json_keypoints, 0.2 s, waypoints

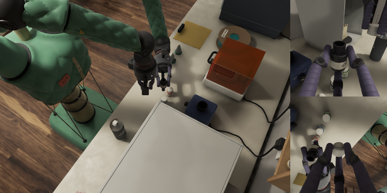R 554 87 964, 0 0 -100, -42 -91 0, 25. L 598 150 909, 52 -85 0, -74 -45 50, 35. Camera 825 -285 1715, -29 38 -88, 85 53 -5
{"right": {"points": [554.0, 87.0, 1084.4, 563.8, 107.2, 964.4, 544.6, 66.4, 964.4]}, "left": {"points": [535.4, 252.8, 909.0, 577.7, 138.0, 922.4, 618.1, 162.7, 895.2]}}

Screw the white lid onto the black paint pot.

{"right": {"points": [584.9, 142.8, 1110.9, 583.3, 160.3, 990.8, 586.3, 123.1, 991.1]}, "left": {"points": [534.8, 253.2, 908.3, 579.1, 139.6, 920.9, 616.0, 162.2, 895.9]}}
